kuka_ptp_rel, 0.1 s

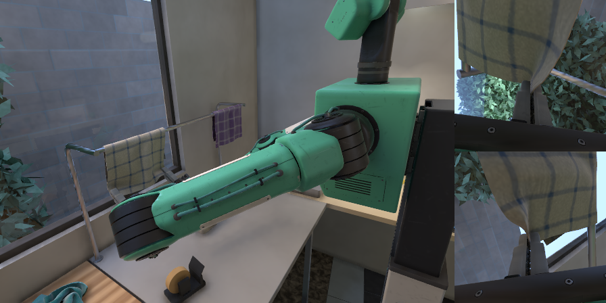R joints 63 -16 -110 48 -56 -89 33, 701 199 335, 79 7 61, -61 -3 79, 2. L joints 71 53 -116 85 -71 -87 61, 706 407 338, 79 1 61, 61 1 -79, 2. Torso joints 793. Base. Camera -40 773 730, 56 -75 -34, -81 -58 -5

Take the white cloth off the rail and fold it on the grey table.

R: PTP_REL {A1 0.53, A2 0.21, A3 -0.60, A4 1.06, A5 0.98, A6 -0.53, A7 -0.30}
R: GRIP(0.0)
L: PTP_REL {A1 0.13, A2 0.46, A3 -0.03, A4 0.84, A5 0.06, A6 0.13, A7 -0.33}
L: GRIP(0.0)
